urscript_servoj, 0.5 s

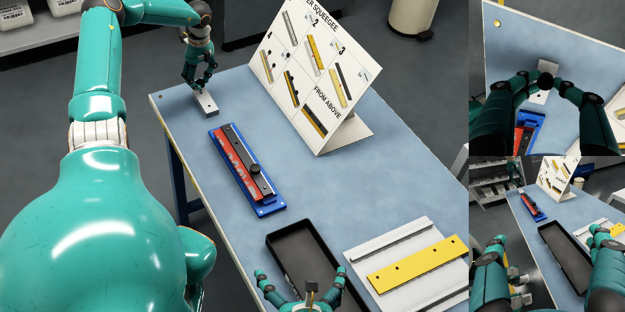R joints 30 31 -3 143 76 -82 80, 335 -46 242, 24 86 -45, 96 -26 2, 126, tips 0 -75 146, 12 74 147, -12 74 147. L joints 9 106 -35 74 -62 61 1, 285 698 68, -1 1 -100, 90 44 0, 17, tips 0 17 145, 12 -17 146, -12 -17 146. Torso joints 472. Base. Camera 114 -440 1120, 15 62 -77, 97 -23 1
servoj([0.5156, 0.5491, -0.0545, 2.4955, 1.3321, -1.4304, 1.3937]) # right
rq_move(0) # right
set_thumb([0.000, -0.075, 0.146]) # right
set_index([0.012, 0.074, 0.147]) # right
set_middle([-0.012, 0.074, 0.147]) # right
servoj([0.1527, 1.8455, -0.6120, 1.2900, -1.0829, 1.0594, 0.0104]) # left
rq_move(221) # left
set_thumb([0.000, 0.017, 0.145]) # left
set_index([0.012, -0.017, 0.146]) # left
set_middle([-0.012, -0.017, 0.146]) # left
set_torso([0.472])
set_base([0.000, 0.000, 0.0000])

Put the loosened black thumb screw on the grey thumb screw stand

servoj([0.5181, 0.5486, -0.0566, 2.4950, 1.3301, -1.4308, 1.3953]) # right
servoj([0.1656, 1.8270, -0.6096, 1.2781, -1.1028, 1.0693, 0.0142]) # left
rq_move(251) # left
set_thumb([0.000, -0.008, 0.133]) # left
set_index([0.012, 0.003, 0.138]) # left
set_middle([-0.012, 0.003, 0.138]) # left
set_base([0.000, 0.000, 0.0001])
